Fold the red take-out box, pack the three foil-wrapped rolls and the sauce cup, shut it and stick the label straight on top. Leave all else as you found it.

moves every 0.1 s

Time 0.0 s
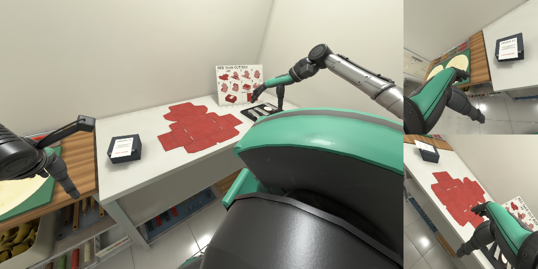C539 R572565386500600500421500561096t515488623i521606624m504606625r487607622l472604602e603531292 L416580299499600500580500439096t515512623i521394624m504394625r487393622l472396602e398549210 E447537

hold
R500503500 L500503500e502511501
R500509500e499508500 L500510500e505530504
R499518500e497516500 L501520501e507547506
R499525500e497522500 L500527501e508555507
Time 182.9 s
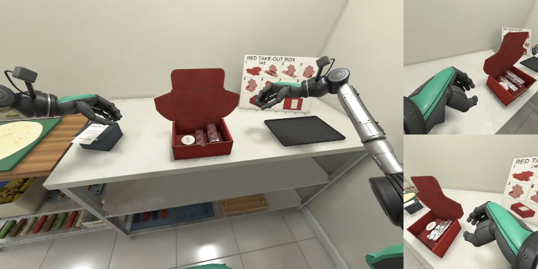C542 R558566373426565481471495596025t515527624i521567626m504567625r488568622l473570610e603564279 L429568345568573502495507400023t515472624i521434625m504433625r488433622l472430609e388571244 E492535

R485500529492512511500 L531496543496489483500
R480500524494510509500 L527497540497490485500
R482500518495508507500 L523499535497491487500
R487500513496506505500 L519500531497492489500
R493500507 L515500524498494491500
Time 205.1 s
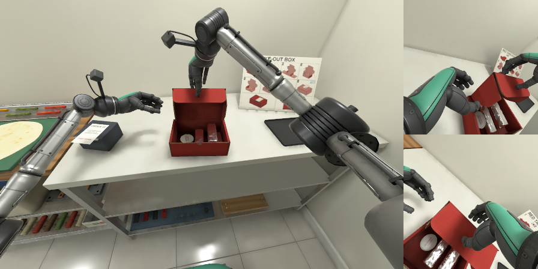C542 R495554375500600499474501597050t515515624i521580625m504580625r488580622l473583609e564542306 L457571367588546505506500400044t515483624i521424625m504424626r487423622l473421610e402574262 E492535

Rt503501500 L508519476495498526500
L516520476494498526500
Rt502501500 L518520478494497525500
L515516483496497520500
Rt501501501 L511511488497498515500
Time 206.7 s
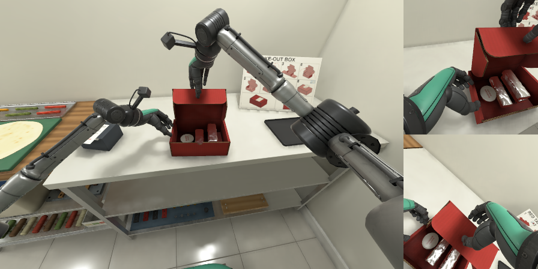C542 R495555373500600500475500597044t515519624i521577625m504578625r488577622l473580609e565543306 L467588356559580503512494401044t518483624i521424625m504424626r487423622l473421610e398570261 E492535

R504514481500501500500t500499500i501500500m500499500r499501500l499500500e515510496 Lt498500500
R502518479t500494501i500502500l500501500e516511495 Lt496500500
R501521478500500500500t499491502i500503501r500501500
R501523478502500500500t499494501 Lt495500500
R501524479505500500500
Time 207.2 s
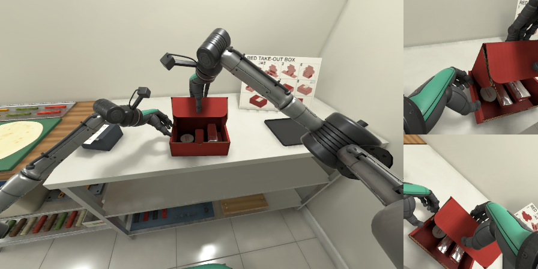C542 R496563362500600502476498597050t515514625i521579626m504577625r488578622l473580609e572549304 L467588356559580502512494401044t518483624i521424625m504424626r487423622l473421610e398570261 E492535

R501525480513500500500i500499500l500499500 Lt494500500
R502526480520500501500t500502499i500498499r500498500
R502524482522500501500t500510499i500495499m500498500r500494500l500494500 Lt493499500
R501520486519500501500t500511499
R500512492511500500500m500499500 L501505500t493500500
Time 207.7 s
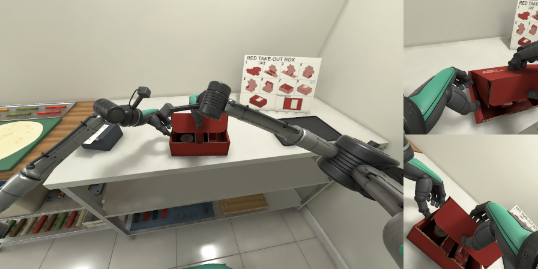C542 R496573354498595533476468592048t516514624i521579625m504577625r488573622l473575609e583558297 L467588356559580502512494401043t516482624i521424625m504424626r487423622l473421610e398570262 E492535

R500506498504500500500i500495500 Lt493500500
Ri500494500m500499500
Rt499507500
R500503501501500500500t500505500i500495500
R500506499507500500500t500502500i500498500m500499500 Lt493501500
R500510497513500500500t500500499i500500499m500501500 Lt493501499
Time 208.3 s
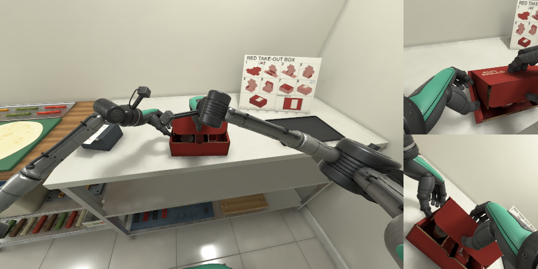C542 R496574353498593537477463590049t515514625i521579626m504577625r488572622l473575609e584560296 L467588356560580502512494401043t516482625i521424625m504424626r487423622l473421610e398570261 E492535

R500514495517500501500t500499500i500501500r500501500l500501500 Lt492501499
R500516494517500501500t500501500m500501500e510510489
R500516493511500500500t500501500i500502500m500501500e508508492
R500515493505500500500t500498500i500504500m500504500r500504500l500504500
R499512494499499500500r500504500l500504500 Lt495501500
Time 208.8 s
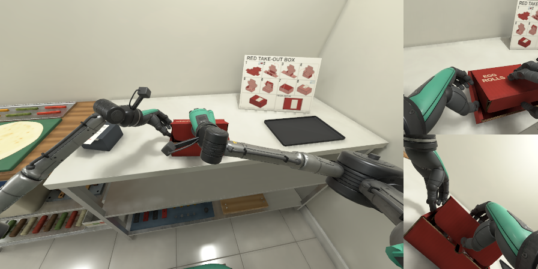C542 R496580350498583556477445580054t515512624i521582625m504579625r488574622l473576609e588565292 L467588356559580503512494401043t514482624i521424625m504424626r487423622l473421610e398570261 E492535

R500508496495500500500i500501500r500503500l500503500
R503505498490502501500
R505504498486504501500
R506504497483506502500t500501500i500497500m500498500r500499500 Lt496501500
R505502497482507502500i500496500 Li499499500
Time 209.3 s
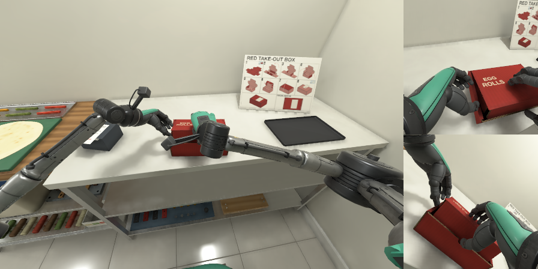C542 R498582347498591541482460590059t515510624i521585625m504583625r488577622l473579609e587565292 L467588356559580502512494401043t514483624i521424625m504424626r487423622l473421610e398570261 E492535

R502503498484507502500m500497500
R500502500488505501500i500497500m500496499
R499501500493503501500 Lt496501500
Ri500499500m500496499 Lt496501500
R500501500i500501500m500496500 Lt497501500
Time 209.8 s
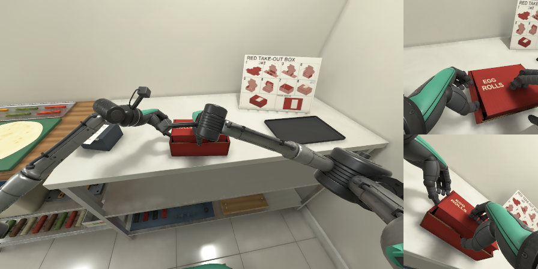C542 R498583345498597524490476597056t515511624i521582625m504582625r488577622l473579609e583565294 L467588356559580502512494401044t514483624i520424625m504424626r487423622l473421610e398570261 E492535

Li501499500
Rm500496500
L501505500e507511498
L502505500e516521497
Le523527497
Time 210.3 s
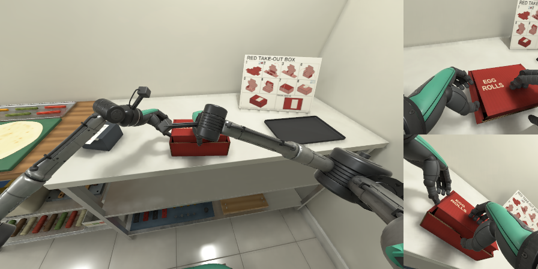C542 R498583345499597524490476596056t515511624i521583625m504581625r488577622l473579609e583565294 L467588356559580502512494401045t515483624i521423625m504424626r487423622l473421610e401574261 E492535

L503504500t497500500i500501500e525527497
Re501497501 Le527526497
Le522519497
hold
hold
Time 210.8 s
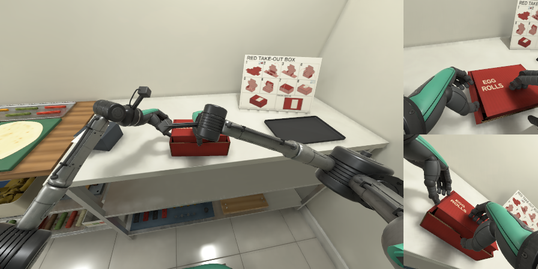C542 R498583345499597524490476596056t515511624i521583625m504580625r488577622l473579609e583564294 L467588356559580502513493401044t513483624i521424625m504424626r487423622l473421610e411583260 E492535

Lt499500501i500500501
hold
Rm500499500 Lt500500501
R500502501495502500500 L497500499
R499505501489505500500 L491493499t500500499
R498507500486505500500 L483485499501500501500t500500499i499500499
